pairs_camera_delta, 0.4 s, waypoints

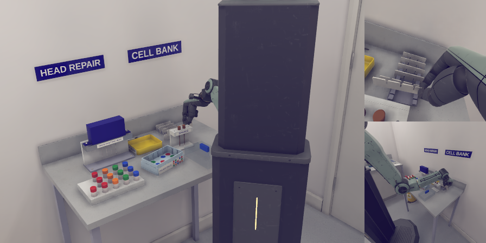R 20 8 1854, -25 91 33, -40 -41 82, 0, tips 20 49 148, 22 65 150, 8 53 84, -13 48 75. Base. Camera 821, -4 -92 -40

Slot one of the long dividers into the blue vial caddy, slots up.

position x=-25 y=-21 z=-21 rotation rx=-0.2 ry=+0.0 rz=-0.1 thumb thumb_x=+1 thumb_y=+11 thumb_z=-4 index index_x=+2 index_y=-11 index_z=-4 middle middle_x=+0 middle_y=+0 middle_z=-6 ring ring_x=+0 ring_y=+1 ring_z=-5 | base forward=+0 left=+0 turn_left=+0.0
